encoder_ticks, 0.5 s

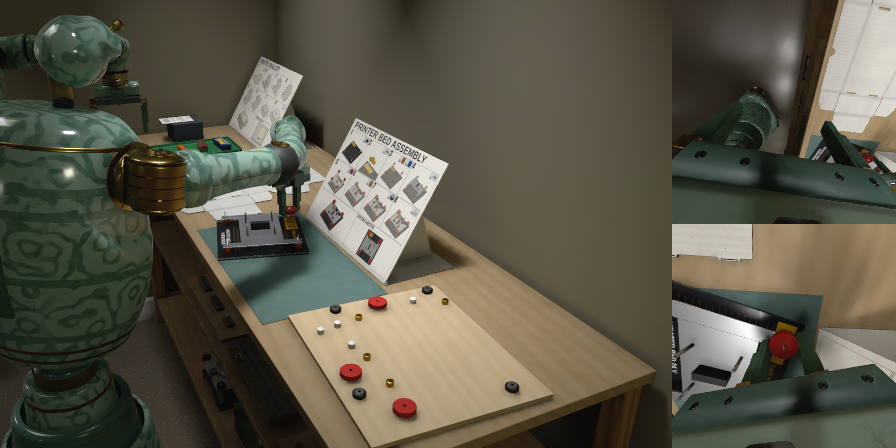R joints 92 11 -83 49 -133 106 110, 644 -122 42, 0 1 -100, 96 -27 0, 36. L joints 142 55 -118 108 149 -109 135, 463 286 239, 0 0 -100, 78 -62 0, 110. Torso joints 259. Base. Camera -659 -1074 720, 78 48 -41, 53 -85 1
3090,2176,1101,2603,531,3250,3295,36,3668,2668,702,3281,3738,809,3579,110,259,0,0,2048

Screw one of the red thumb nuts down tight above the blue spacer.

3084,2177,1117,2608,511,3260,3447,26,3669,2669,702,3282,3738,809,3580,110,259,0,0,2048
